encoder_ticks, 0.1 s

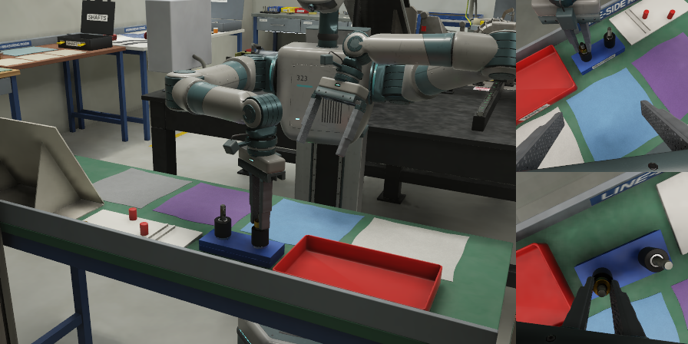R joints 93 10 -89 70 -88 92 -79, 698 -1 94, 0 0 -100, -65 -76 0, 27. L joints 114 39 -90 137 -91 76 -111, 483 87 226, 38 -24 -89, -53 -85 0, 128. Torso joints 623. Base. Camera 1837 370 645, -89 -30 -34, -32 95 1
3103,2156,1038,2842,1044,3097,1145,27,3350,2497,1023,3610,1011,2912,786,128,623,0,0,2048

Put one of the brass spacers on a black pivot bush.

3101,2156,1036,2843,1042,3095,1146,0,3350,2497,1023,3610,1011,2912,786,128,623,0,0,2048
